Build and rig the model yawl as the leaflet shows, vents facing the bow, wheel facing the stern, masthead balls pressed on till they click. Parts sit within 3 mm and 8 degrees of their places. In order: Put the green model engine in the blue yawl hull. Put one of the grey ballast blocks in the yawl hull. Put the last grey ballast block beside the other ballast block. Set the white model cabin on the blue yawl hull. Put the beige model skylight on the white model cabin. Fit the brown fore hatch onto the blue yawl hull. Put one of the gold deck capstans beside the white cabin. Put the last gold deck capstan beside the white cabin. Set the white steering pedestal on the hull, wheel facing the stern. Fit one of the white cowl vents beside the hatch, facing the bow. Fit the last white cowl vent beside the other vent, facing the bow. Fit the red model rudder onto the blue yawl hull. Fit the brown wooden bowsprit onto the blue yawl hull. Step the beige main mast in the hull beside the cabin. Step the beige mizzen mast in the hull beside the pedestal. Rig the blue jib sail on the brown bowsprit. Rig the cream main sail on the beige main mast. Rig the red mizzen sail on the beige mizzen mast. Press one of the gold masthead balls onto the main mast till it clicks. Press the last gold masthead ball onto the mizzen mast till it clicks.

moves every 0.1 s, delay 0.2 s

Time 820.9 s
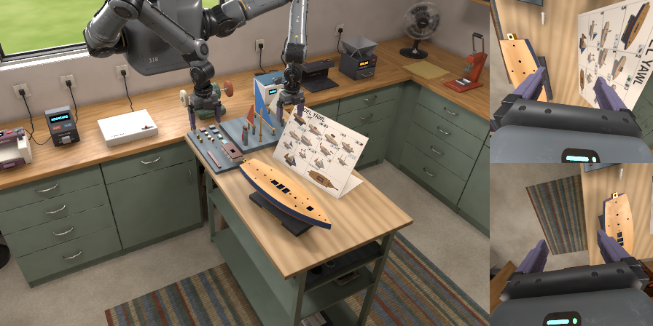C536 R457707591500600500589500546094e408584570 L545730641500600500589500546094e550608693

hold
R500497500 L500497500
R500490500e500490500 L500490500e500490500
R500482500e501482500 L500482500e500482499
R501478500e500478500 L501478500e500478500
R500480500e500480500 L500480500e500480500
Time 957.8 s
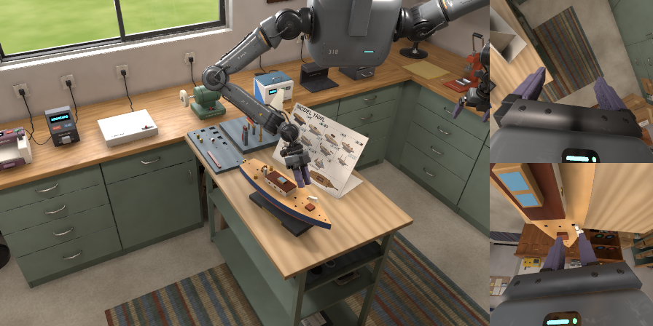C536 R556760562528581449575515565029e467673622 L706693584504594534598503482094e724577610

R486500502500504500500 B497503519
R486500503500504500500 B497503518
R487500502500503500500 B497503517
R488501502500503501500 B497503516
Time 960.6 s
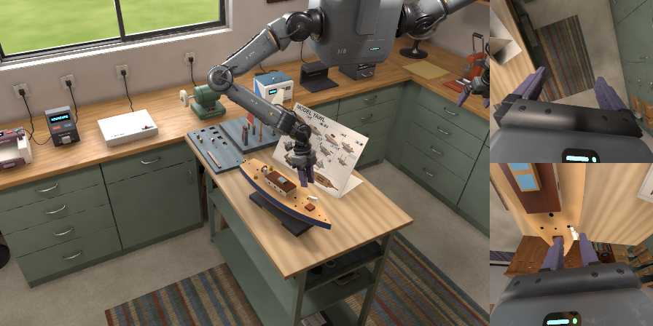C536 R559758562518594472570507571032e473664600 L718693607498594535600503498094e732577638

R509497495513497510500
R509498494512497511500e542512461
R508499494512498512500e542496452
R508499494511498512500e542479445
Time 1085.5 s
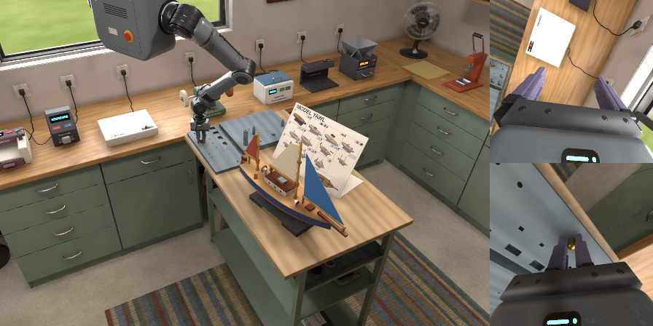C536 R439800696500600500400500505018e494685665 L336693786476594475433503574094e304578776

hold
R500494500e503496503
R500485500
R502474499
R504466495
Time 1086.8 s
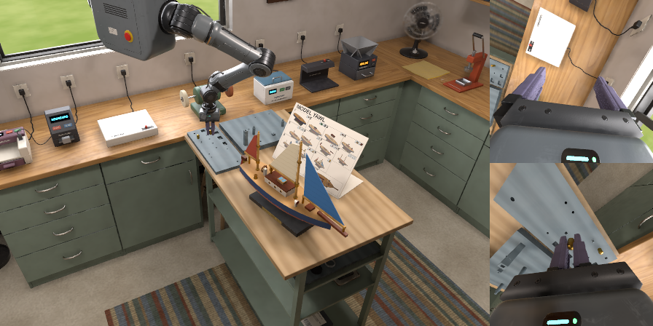C536 R455774676500600500400500500014e514665644 L336693786476594475433503574094e304578776

R531470467500498500500
R530470466500498500500
R531470466500498500500
R531469467500498500500
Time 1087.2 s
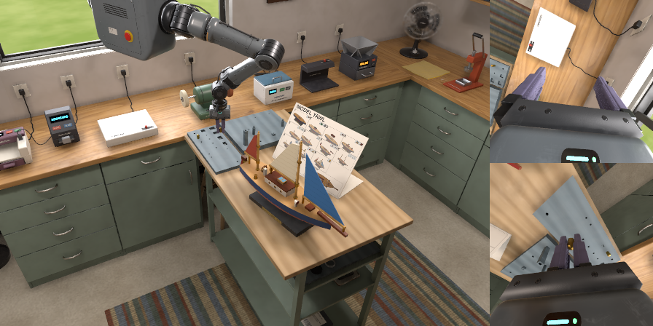C536 R468760661500600500400500497014e518647620 L336693786476594475433503574094e304578776

R531469467500498500500
R530470466
R530470466500498500500e458467451
R531470465e455471458
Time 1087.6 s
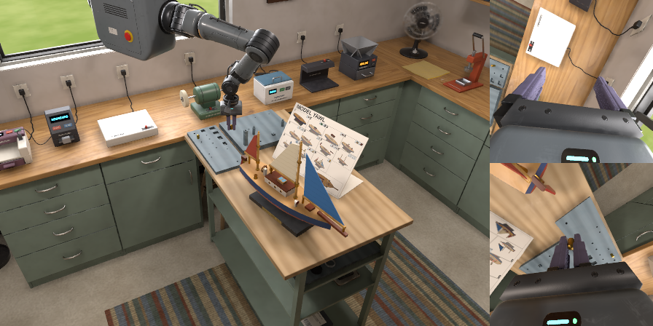C536 R482746646500600500400500494014e508628592 L336693786476594475433503574094e304578776

R530471465499498500500e457474466
R530471465
R531472465500499499500
R531474462500498500500
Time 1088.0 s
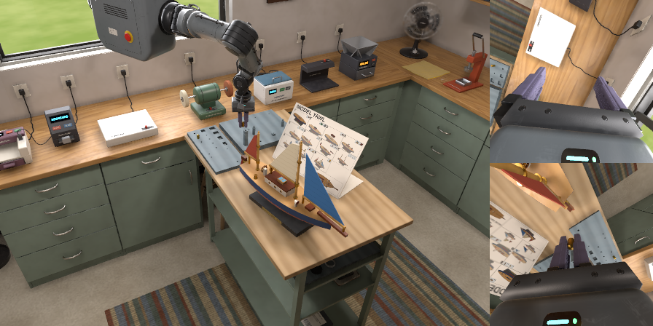C536 R493734632500600501400500492014e489615574 L336693786476594475433503574094e304578776

R531474462500498500500e471484489
R531475463500498500500e476488492
R531477461e483489496
R531479460499498500500e489490498
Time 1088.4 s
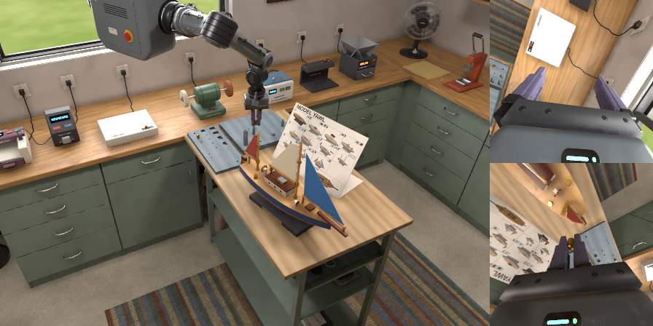C536 R508721614500600501401500488014e474605567 L336693786476594475433503574094e304578776

R531480459499497500500
R530481459500497500500
R531482458
R530484457
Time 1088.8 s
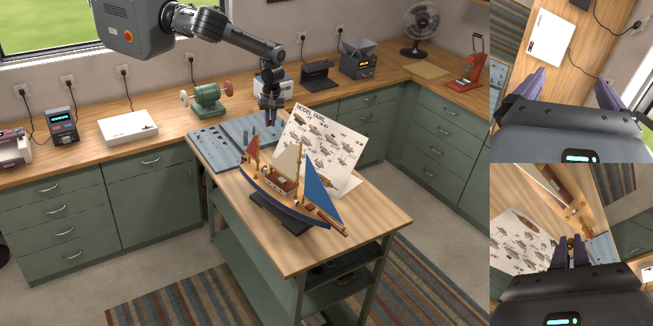C536 R520712598500600500401500486014e468601566 L336693786476594475433503574094e304578776

R531486457
R530487457e513499506
R528490460499500499500e516503506
R525492463e517504507
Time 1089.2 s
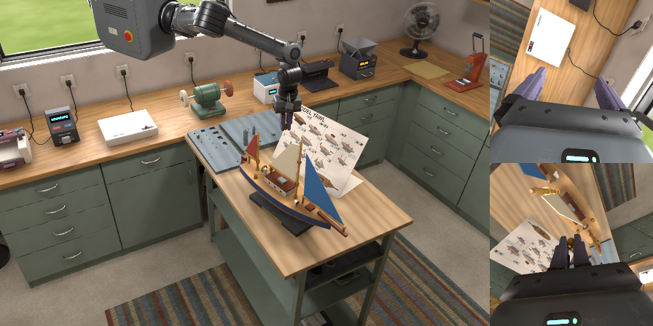C536 R534704579499600501401500484014e471598568 L336693786476594475433503574094e304578776

R518496473
R511499483
R505501492
hold
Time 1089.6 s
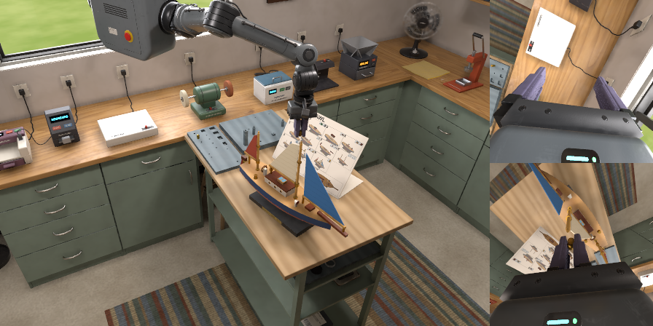C536 R546700561500600500401500484014e478599570 L336693786476594475433503574094e304578776

R500500500
hold
hold
hold
hold
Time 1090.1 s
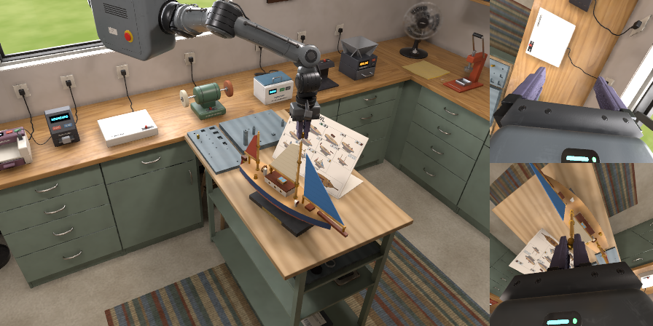C536 R547700559500600500401500484014e479599571 L336693786476594475433503574094e304578776

R500503500
R500507501
R499508501
R499508501
R500507501
R500506501
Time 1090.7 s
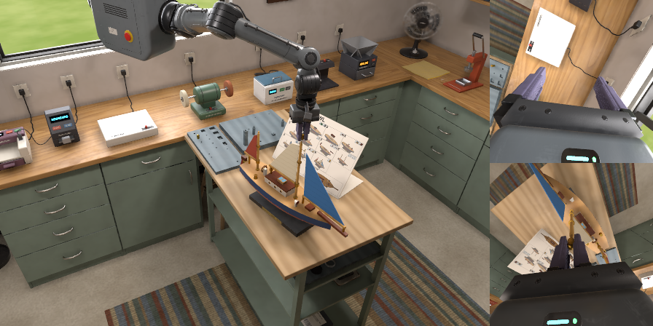C536 R547702559500600500401500484014e480600571 L336693786476594475433503574094e304578776

R500505500
R500505500
hold
R500501500
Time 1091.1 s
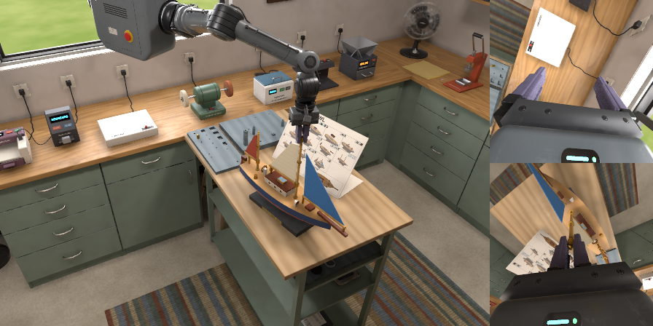C536 R547705560500600500401500484014e480602571 L336693786476594475433503574094e304578776

hold
hold
R500502500
R500504500
R500505500
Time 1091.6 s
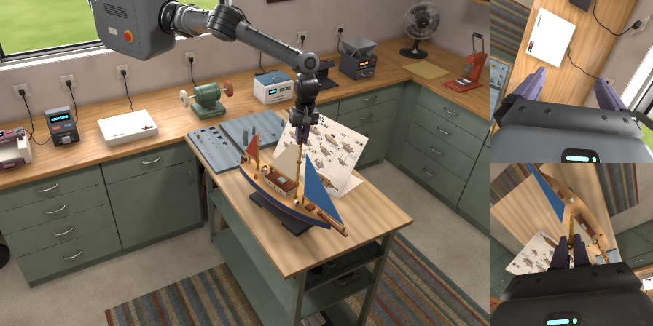C536 R547706560500600500401500484014e480602571 L336693786476594475433503574094e304578776

R500506500
R499508500
R498510501
hold
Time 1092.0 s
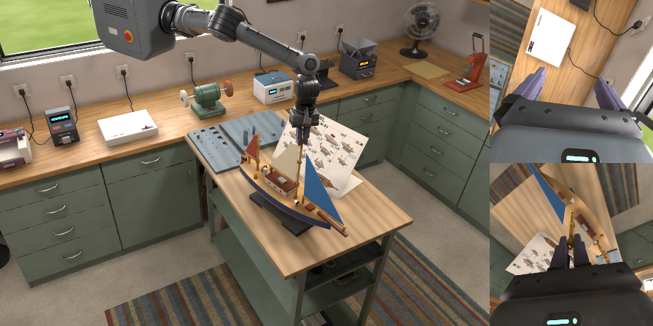C536 R547707559501600500401501484014e481602571 L336693786476594475433503574094e304578776

hold
R498506502
R498503502
R498500502
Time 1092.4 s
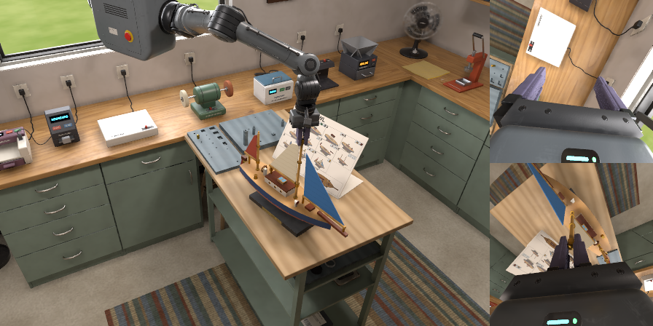C536 R547707559501600500401501484014e481603571 L336693786476594475433503574094e304578776

R499497501
hold
R500498500
hold
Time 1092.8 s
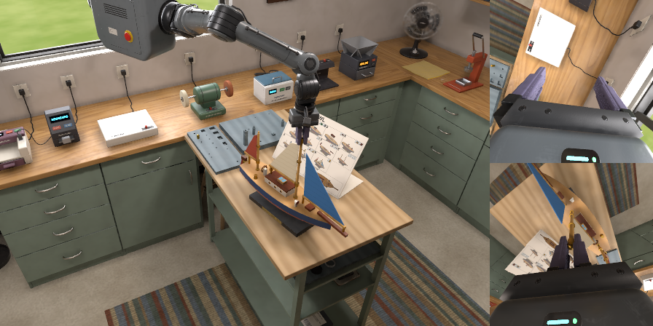C536 R547707560501600500401500484014e481602571 L336693786476594475433503574094e304578776

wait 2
R500502500
R500503500500500500515
hold
R500501500
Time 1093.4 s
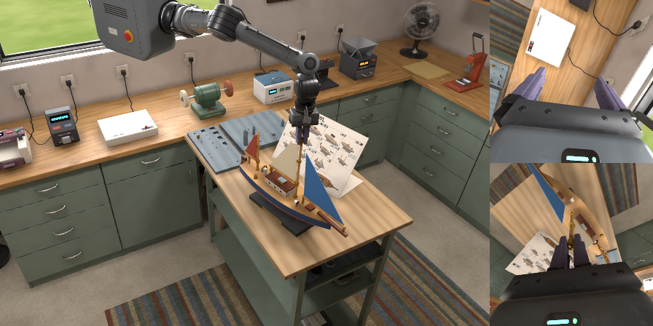C536 R547706560500600500401500484014e481602571 L336693786476594475433503574094e304578776

hold
hold
hold
R500499500
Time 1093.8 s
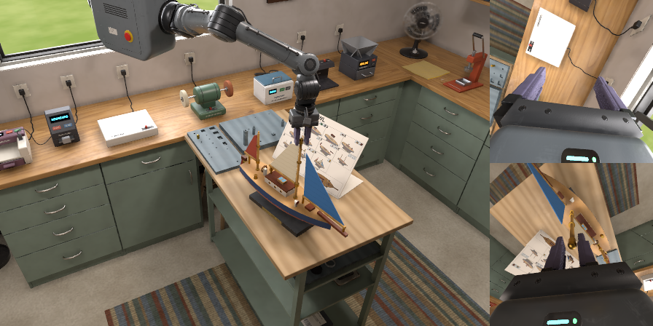C536 R547707560501600500401500484026e481602571 L336693786476594475433503574094e304578776

R500493500
R499487500
R496483505
R492483513
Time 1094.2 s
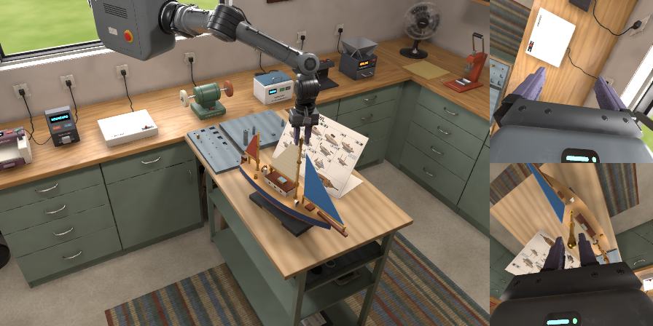C536 R547706560500600500401500484029e480602571 L336693786476594475433503574094e304578776

R483492525500501501500
R474505537
R470512543501502500500e480502490
R470513543e482506490
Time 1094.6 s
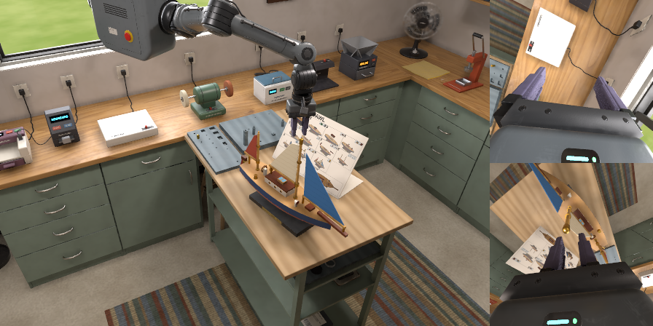C536 R543700566500600500401500484029e475597570 L336693786476594475433503574094e304578776

R470514542500502500500
R470516542500502500500
R470517541500502500500
R470518541501502501500
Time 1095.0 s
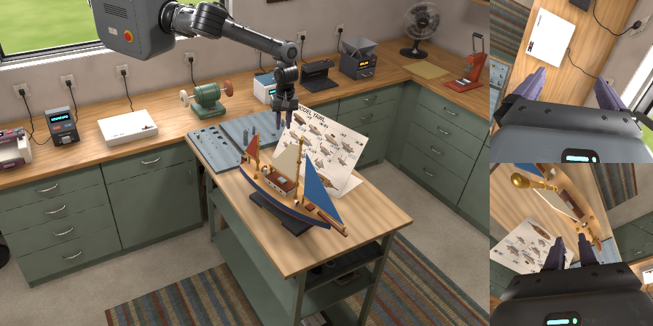C536 R531704582500600500401500486029e468599566 L336693786476594475433503574094e304578776

R470519541501502501500e506511499
R470520540500502500500e510513500
R470521539e515513503
R470522539500501500500e521513506
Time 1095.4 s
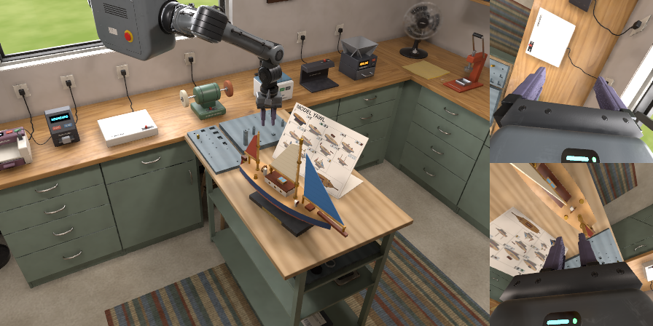C536 R517713603500600500400500490029e469602565 L336693786476594475433503574094e304578776

R470523538501502500500e526516510
R470523537501502501500e530518513
R470525536500502500500
R470526536500502500500
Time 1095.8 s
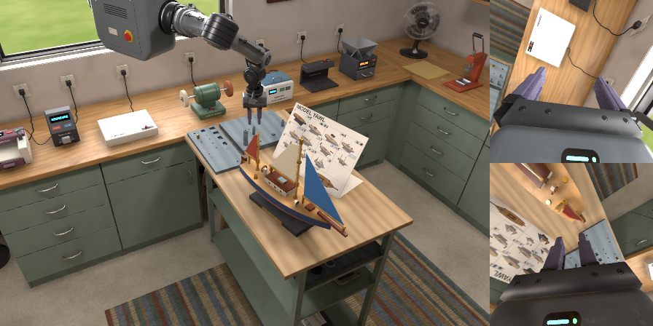C536 R505722618501600500400501492029e478608568 L336693786476594475433503574094e304578776

R469527536
R470527535500502500500
R470527535
R470528534500502500500
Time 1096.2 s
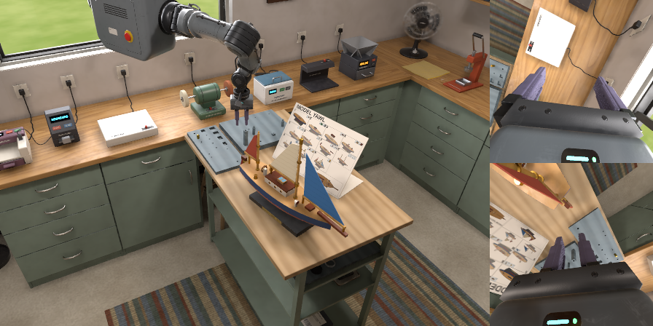C536 R490735636500600500400500495029e496618578 L336693786476594475433503574094e304578776

R470529534
R470529534501502500500e527538562
R470528534
R471528534500501500500
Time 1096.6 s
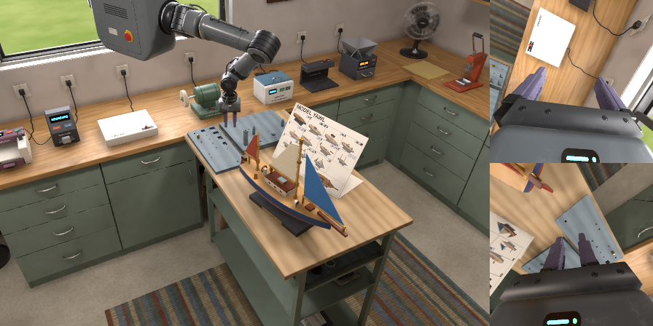C536 R477747652501600499400501498029e514634601 L336693786476594475433503574094e304578776

R470529535500502501500
R470528535500502501500
R470527534500502500500e489536557
R470527535500503500500e483534554
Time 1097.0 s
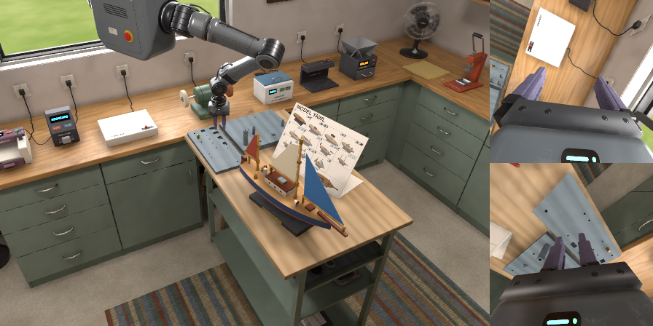C536 R464760667500600500400500501029e519652629 L336693786476594475433503574094e304578776

R471527536e478532548
R470527535e474530543
R470526536e472527540
R471525536e470525536
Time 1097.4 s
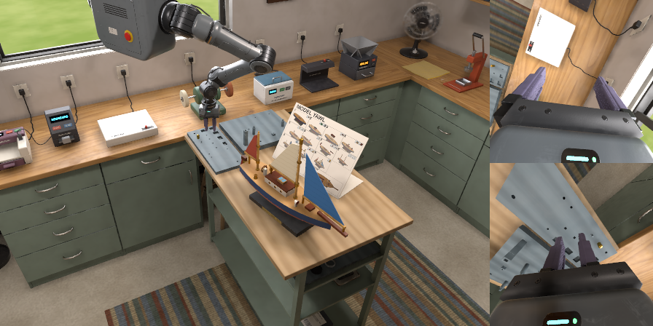C536 R451773683500600500400500505029e512667653 L336693786476594475433503574094e304578776

R473523534e470522532
R476520530e472517527
R483515521
R490509512
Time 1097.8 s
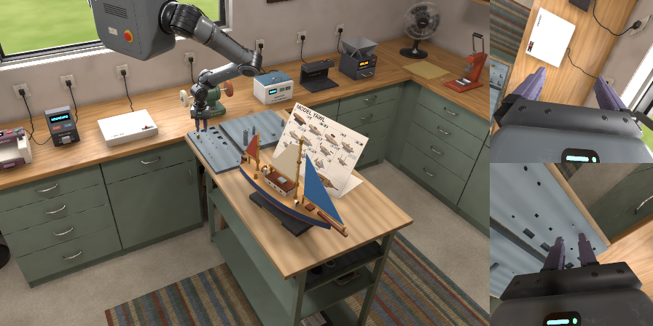C536 R438784699500600500400500505029e499678670 L336693786476594475433503574094e304578776

R496504505
R499501502
hold
hold
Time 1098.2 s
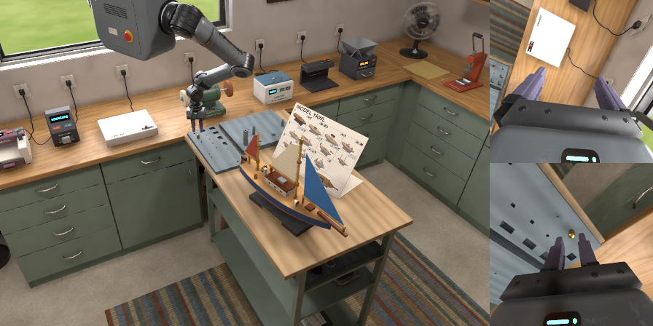C536 R433789705500600500400500505029e493682675 L336693786476594475433503574094e304578776

R500505500
R500512500
R500519500
R500523500
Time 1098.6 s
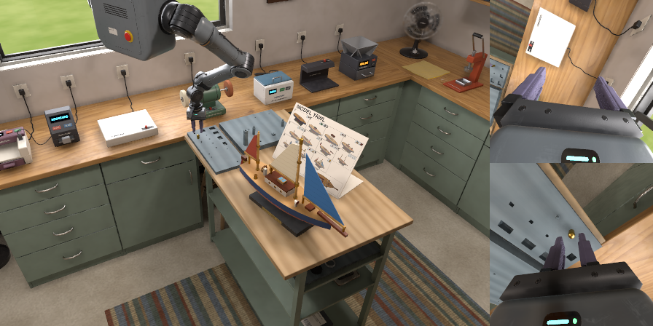C536 R433790705500600500400500505029e492682675 L336693786476594475433503574094e304578776

R500520500
R500513500
hold
hold
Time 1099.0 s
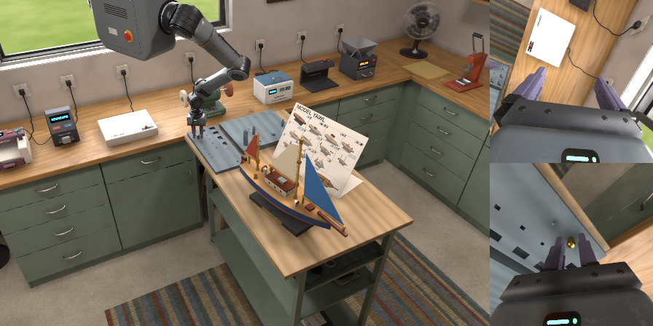C536 R433799706500600500400500505029e489686675 L336693786476594475433503574094e304578776

R499500500
R500500500500500500471
hold
R500500500
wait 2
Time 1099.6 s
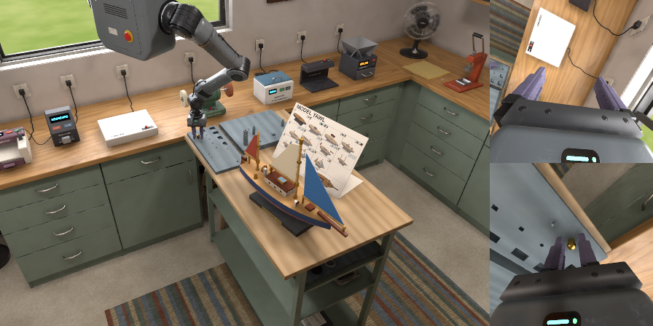C536 R433800705500600500400500505029e488686675 L336693786476594475433503574094e304578776

hold
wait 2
R500494500e503496503
R500486500e506493502
R501475499e511491500
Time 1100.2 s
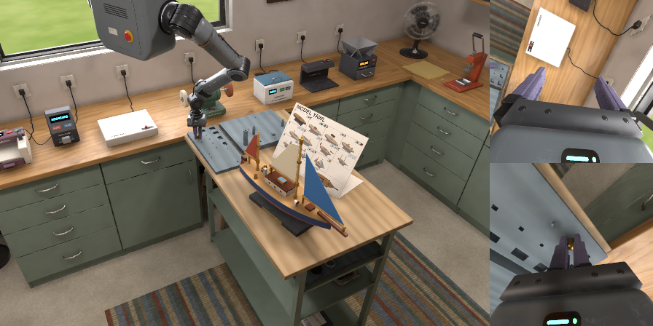C536 R433800705500600500400500505014e488686675 L336693786476594475433503574094e304578776

R503468496e516488497
R513467484500499500500
R524471470500498500500
R530474462500498500500
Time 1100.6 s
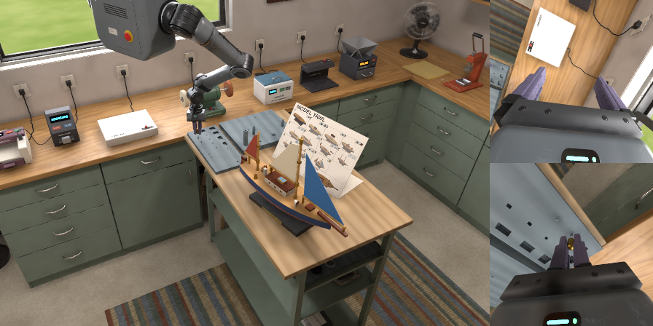C536 R433792705500600500400500505014e493682674 L336693786476594475433503574094e304578776

R530474463500497500500e532475467
R530474463499497500500e529472466
R530475463499497500500e527470461
R530475463500497500500e524468455
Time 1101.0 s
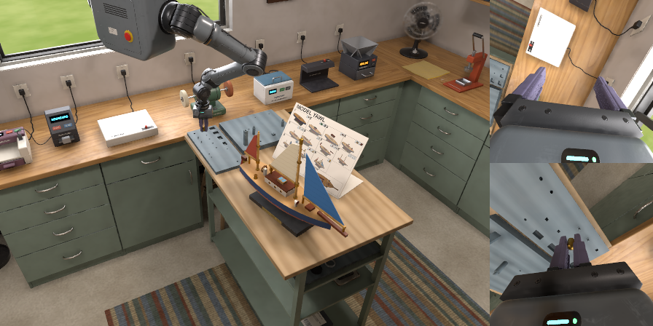C536 R445777690500600501400500501014e507673661 L336693786476594475433503574094e304578776

R530474464500497500500
R530474464500497500500
R530474464500497500500
R530473464500497500500
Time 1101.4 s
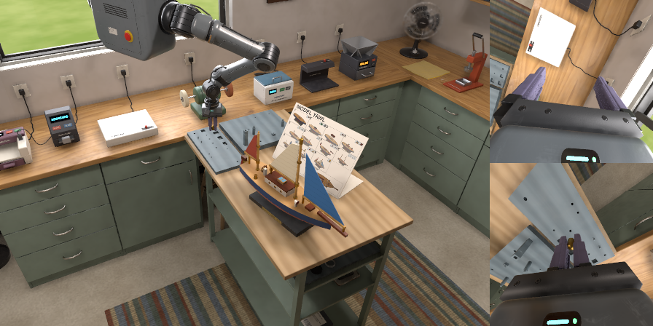C536 R458766674500600500400500496014e518658641 L336693786476594475433503574094e304578776

R529473465500497500500
R529473465500497499500
R529473464500497499500
R529474463500497500500
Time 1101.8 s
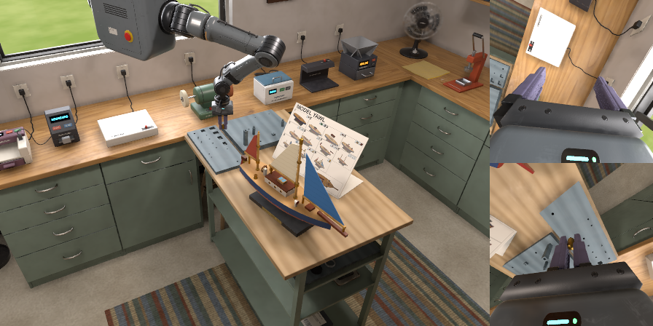C536 R471754658500600500400500492014e518641613 L336693786476594475433503574094e304578776

R529474463499497500500
R528474463500497500500e455468449
R528475462500496500500e451472455
R527475461e453474465
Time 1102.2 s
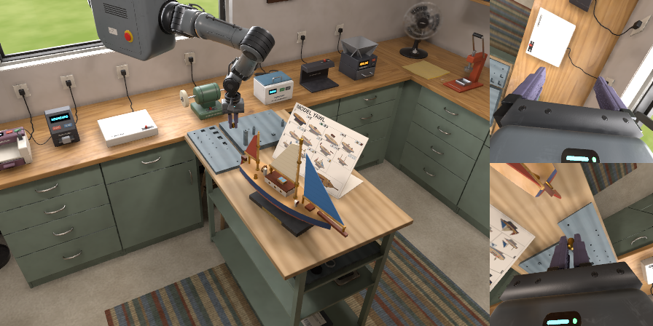C536 R484741642500600500401500487014e504624586 L336693786476594475433503574094e304578776

R528475461e456476473
R528476461e460478480
R527477462e466481486
R525478463e472484491
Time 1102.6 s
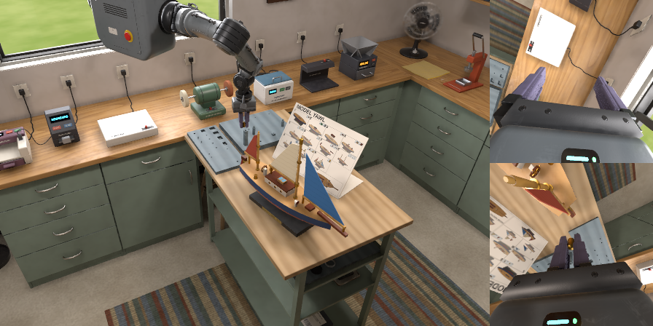C536 R496730625500600500401500483014e482612570 L336693786476594475433503574094e304578776

R523481467e478487494
R516488476
R510494486
R505498494
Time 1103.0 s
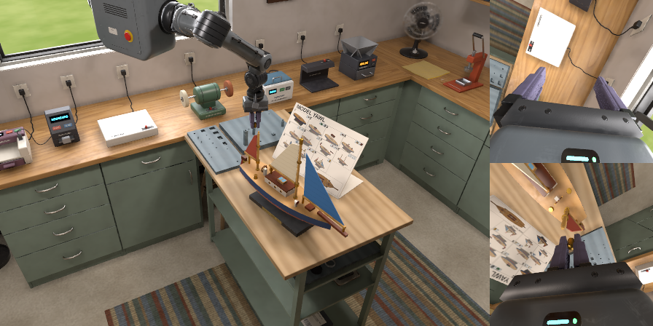C536 R507720608500600500401500483014e469604565 L336693786476594475433503574094e304578776

hold
hold
hold
R500500500
